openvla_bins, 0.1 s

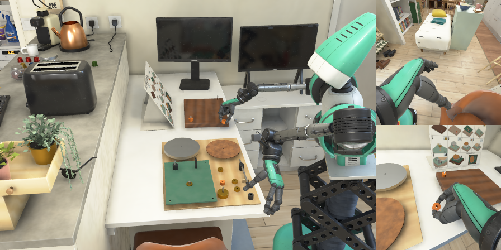R 196 -26 1961, -23 97 11, -82 -26 50, 9, tips 15 31 124, 15 64 125, 6 45 63, -10 43 56, -22 41 51. L 229 247 1218, -55 81 18, -47 -49 73, 96, tips 15 12 123, 21 -106 124, 4 -106 125, -13 -107 122, -28 -104 102. Base. Camera 1034, -2 -87 -49

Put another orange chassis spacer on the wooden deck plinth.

127 119 143 129 123 127 0 128 128 128 128 128 128 128 128 128 128 128 128 128 128 128 128 128 128 128 128 128 255 128 128 128 128 128 128 128 128 128 128 128 128 128 128 128 128 128 128
